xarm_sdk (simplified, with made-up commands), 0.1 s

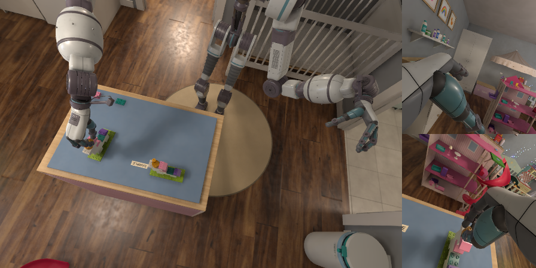R 917 -272 181, 2 0 -100, 100 2 2, 5, tips 22 43 153, 33 68 154, 9 68 154. L 470 638 323, 79 -43 -43, -60 -69 -41, 119, tips 21 13 152, 30 -130 154, 6 -130 154. Base. Camera 1041 196 1022, -40 -8 -91, -43 90 11
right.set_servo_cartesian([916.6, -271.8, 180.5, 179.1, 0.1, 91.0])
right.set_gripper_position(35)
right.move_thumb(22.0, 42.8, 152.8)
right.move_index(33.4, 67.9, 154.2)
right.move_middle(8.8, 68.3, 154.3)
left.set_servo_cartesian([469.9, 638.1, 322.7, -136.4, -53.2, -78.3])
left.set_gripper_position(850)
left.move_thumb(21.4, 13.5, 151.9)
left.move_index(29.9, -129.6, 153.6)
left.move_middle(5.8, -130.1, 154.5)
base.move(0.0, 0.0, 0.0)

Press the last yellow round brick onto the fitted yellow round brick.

right.set_servo_cartesian([936.4, -296.1, 181.4, 178.7, -0.2, 96.9])
right.set_gripper_position(0)
right.move_thumb(22.1, 51.7, 150.5)
right.move_index(32.4, 63.7, 153.0)
right.move_middle(8.3, 63.1, 152.1)
left.set_servo_cartesian([470.1, 638.2, 322.5, -136.4, -53.2, -78.3])
base.move(0.0, -0.2, 0.0)
